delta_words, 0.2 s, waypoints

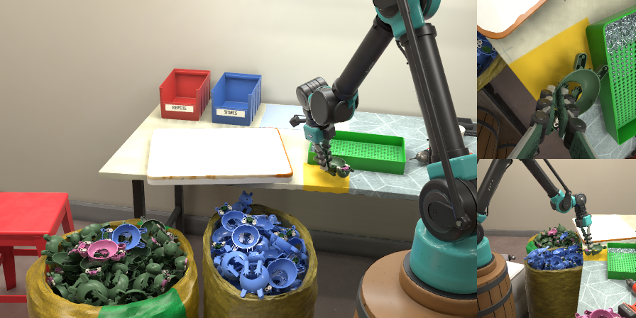R 278 801 1621, 24 95 22, 68 -32 65, 4. Camera 1540, 1 44 90, 100 -2 0

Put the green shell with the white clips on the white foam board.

R up 30 tipaway 0 close 4
